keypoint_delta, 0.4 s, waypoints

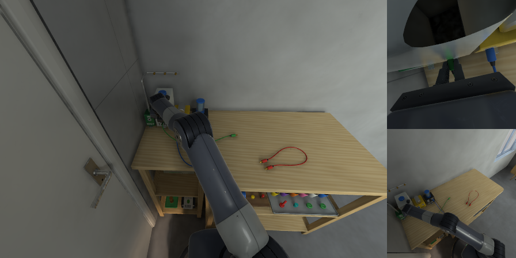R -184 595 692, -9 90 43, 99 11 -2, 14. Base. Camera 658, 0 69 72, 100 0 0

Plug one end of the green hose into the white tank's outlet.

R499500500486498500518501499 B500500500
